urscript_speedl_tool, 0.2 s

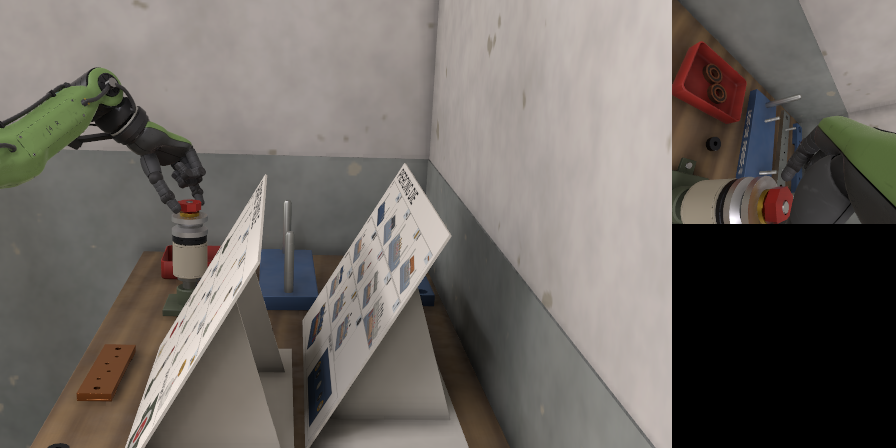R -229 337 1422, 49 84 -26, 46 1 89, 30, tips 15 15 125, 15 78 125, 6 43 74, -10 40 66. Base. Camera 518, 1 25 97, 100 -3 0

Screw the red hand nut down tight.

speedl(in_tool([-0.020, -0.015, 0.019, 0.00, 0.00, 0.11]), a=5)
rq_move(197)
set_thumb([-0.001, 0.031, 0.001])
set_index([0.000, -0.025, 0.000])
set_middle([0.000, 0.000, 0.000])
set_ring([0.000, 0.000, 0.000])
set_base([0.000, 0.000, 0.00])
